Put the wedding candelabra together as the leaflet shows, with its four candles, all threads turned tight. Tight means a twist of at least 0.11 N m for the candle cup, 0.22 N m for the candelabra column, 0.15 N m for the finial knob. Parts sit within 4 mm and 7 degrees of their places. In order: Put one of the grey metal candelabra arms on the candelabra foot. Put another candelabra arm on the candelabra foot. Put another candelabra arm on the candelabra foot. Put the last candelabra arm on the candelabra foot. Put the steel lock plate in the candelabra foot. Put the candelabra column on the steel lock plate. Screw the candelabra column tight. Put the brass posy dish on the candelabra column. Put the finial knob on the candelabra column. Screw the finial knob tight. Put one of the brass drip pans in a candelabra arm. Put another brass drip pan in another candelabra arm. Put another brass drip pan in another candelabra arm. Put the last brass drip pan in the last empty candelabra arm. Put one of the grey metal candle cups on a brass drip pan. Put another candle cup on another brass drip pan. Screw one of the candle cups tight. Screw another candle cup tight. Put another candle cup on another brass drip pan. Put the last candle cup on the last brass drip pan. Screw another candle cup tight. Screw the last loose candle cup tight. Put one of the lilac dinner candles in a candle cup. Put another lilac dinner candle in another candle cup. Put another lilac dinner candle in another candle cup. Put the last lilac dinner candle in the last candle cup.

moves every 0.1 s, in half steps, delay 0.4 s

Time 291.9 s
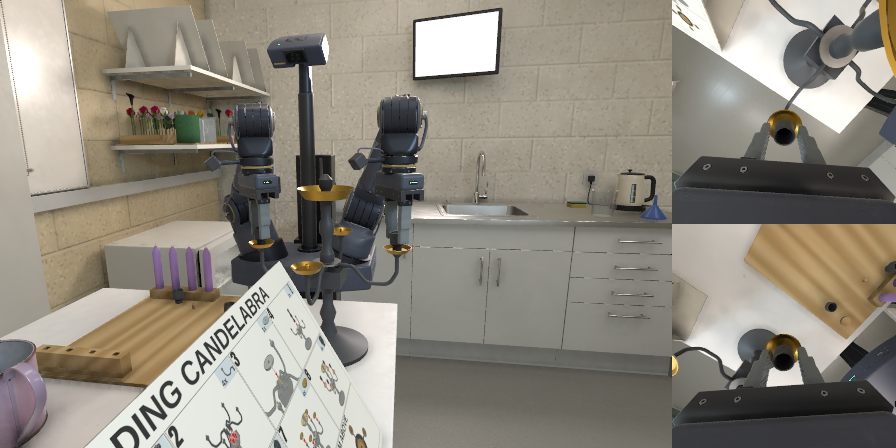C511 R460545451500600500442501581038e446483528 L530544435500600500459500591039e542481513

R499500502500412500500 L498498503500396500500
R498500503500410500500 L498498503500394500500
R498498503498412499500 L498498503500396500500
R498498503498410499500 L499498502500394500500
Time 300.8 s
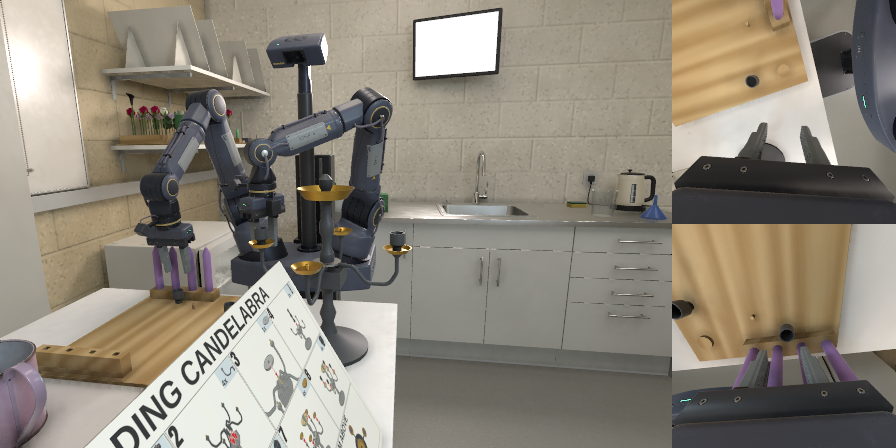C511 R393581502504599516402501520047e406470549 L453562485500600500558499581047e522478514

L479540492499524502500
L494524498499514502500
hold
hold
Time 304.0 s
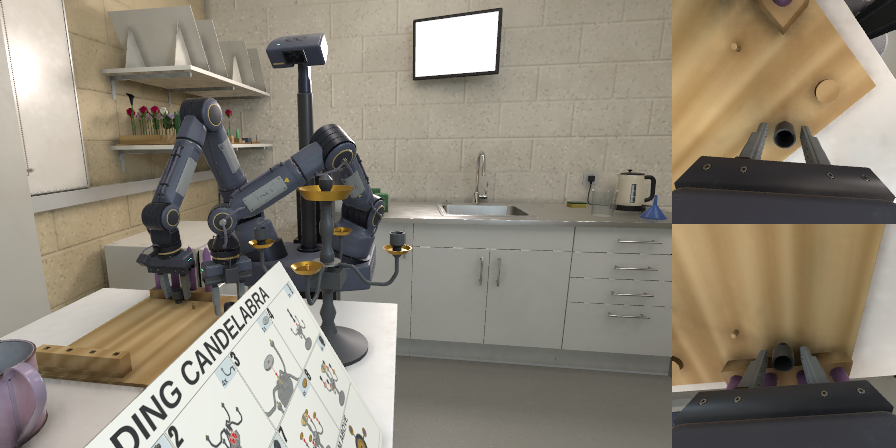C511 R392599502503599517402500518047e407477534 L433599477500600500586500550047e499500494

hold
R502498501 L502498501500500500468
R502498501500500500468
hold
hold
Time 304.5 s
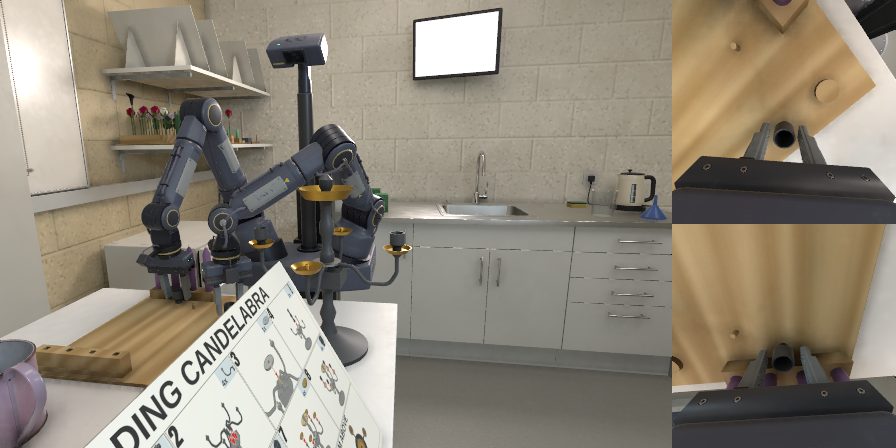C511 R392599502503599517402500518047e407477534 L433599477500600500586500550032e499500494

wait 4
R502486501 L503486502
R502470501 L503470502500498500500
R502448501497500500500 L500448503500486500500
R502430501494500501500 L500428503500470500500
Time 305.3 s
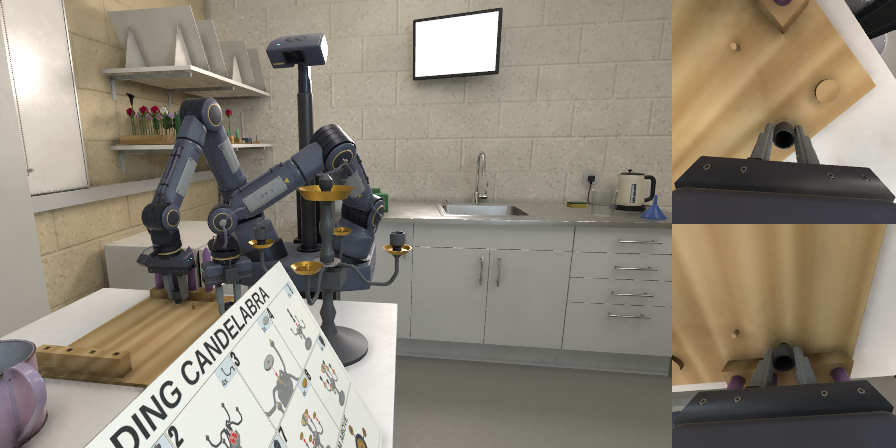C511 R392599502503599517402500518028e407477534 L433599477500600500586500550028e499500494

R502408501492500501500 L508412506502454501500
R502396501491500503500 L521406508503442502500
R508390503491500503500 L544406514502436504500
R516392509489498502500 L564416520500434503500
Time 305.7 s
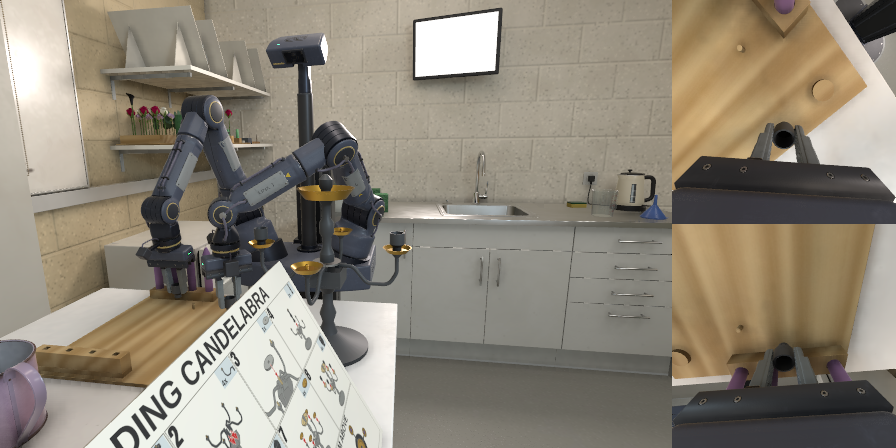C511 R392593502503599516402500518028e407474539 L433593477500600500584500554028e500498496

R526396516489498502500 L576428524502434501500
R531396522489500502500 L585434525503432502500
R539402527491500503500 L588438525502434504500
R547406530491500503500 L589440526500434503500
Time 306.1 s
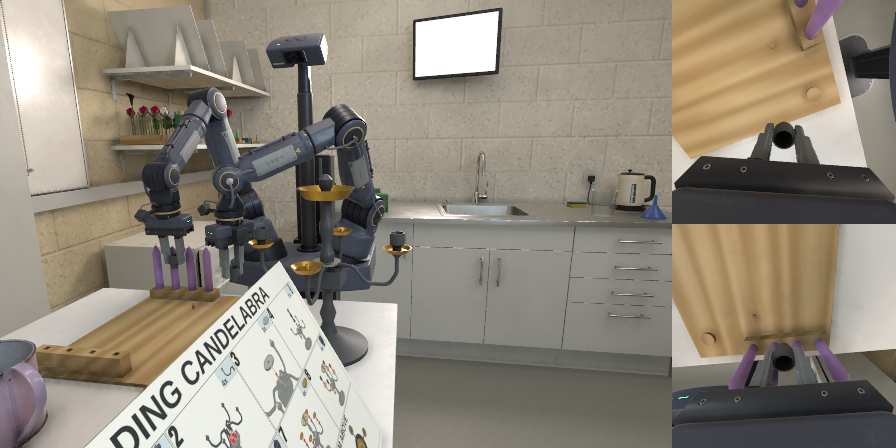C511 R392572502501600509402500518028e404468560 L438574478498600501555501583028e508486504

R550408533489500502500 L591442527500434503500
R551408535490500500500 L591440527500432503500
R549414534492500501500 L591440527500432503500
R545424529492500501500 L594440526499432502500
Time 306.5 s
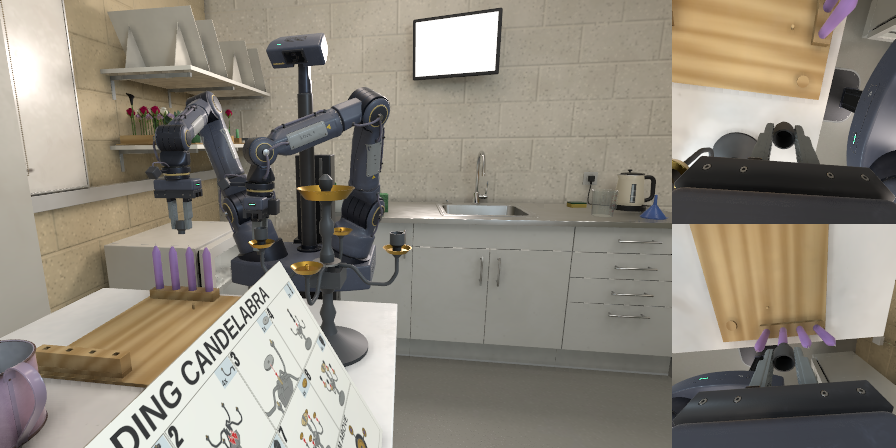C511 R399550506500600500401500517028e394470582 L455559483495600500508501600028e524475518

R534446521494500501500 L592442525499434502500
R521466515497500500500e487506501 L592440525499432502500
R510484507 L592440525499432502500
R503494502 L592440525499432502500
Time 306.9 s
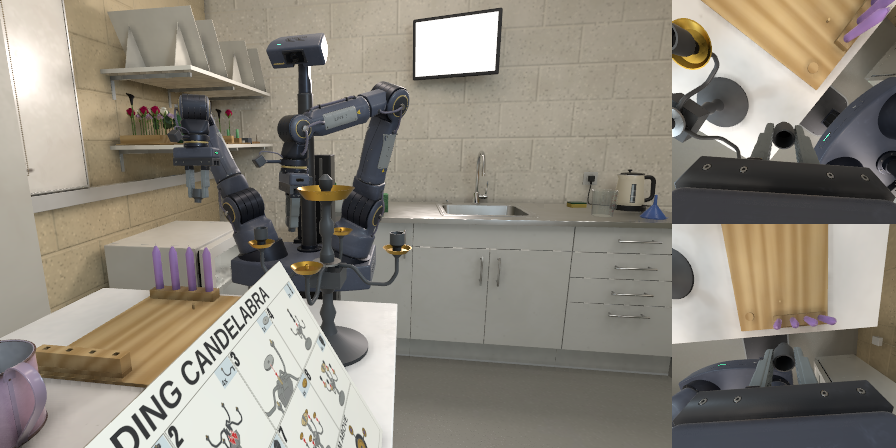C511 R409530513498600491401500517028e385475592 L475546489493600496458500591028e540469537

L586446523498438499500
L578450520498444499500
L556464514498458499500
L533478508498474499500
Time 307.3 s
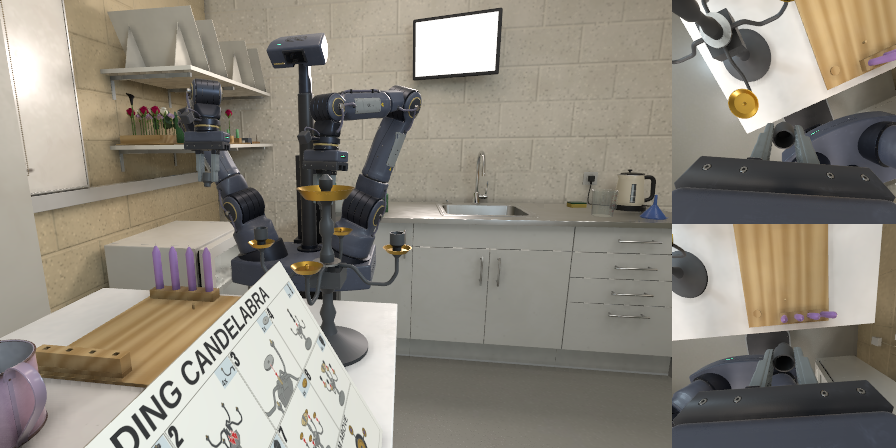C511 R414522516498599489402500517028e382477593 L494533495493599492419500559028e552470556

L517488504
L506496502501498498500
L501498498
L500498500500500500500
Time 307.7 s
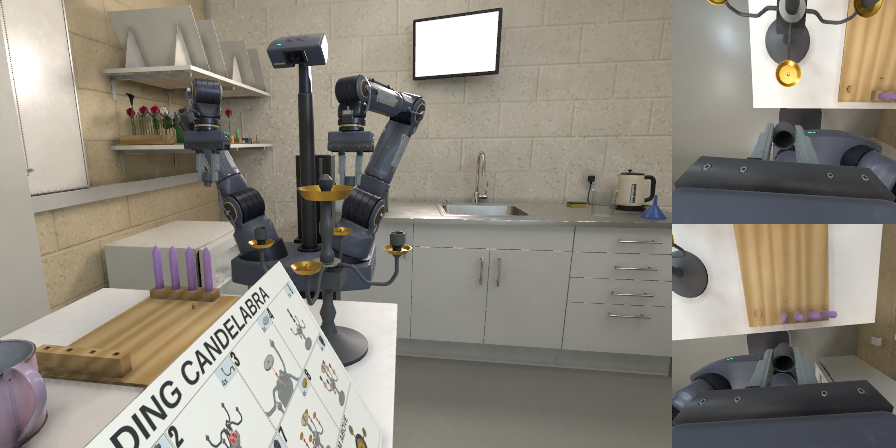C511 R414522516498599489402500517028e382476593 L510523499497599488402499522028e557473569

hold
hold
L499500502
hold
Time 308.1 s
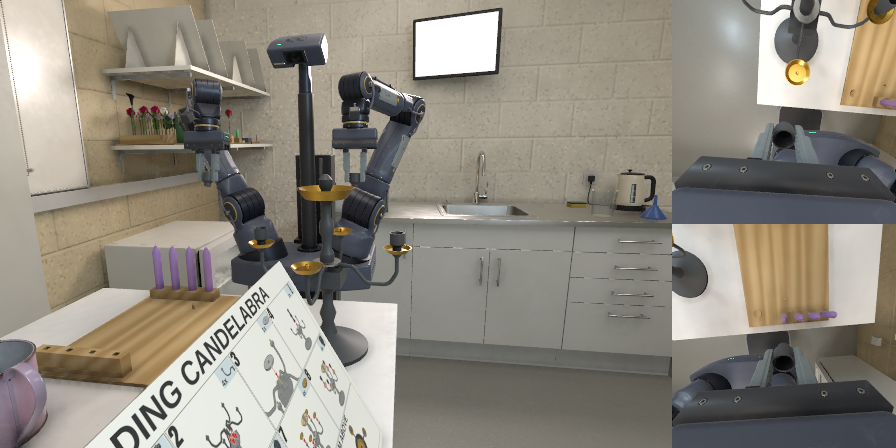C511 R414522516498599489402500517028e382476593 L512522500498599488401500517028e558473570

hold
L500500500
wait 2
B499502499
B498508495
B495517489
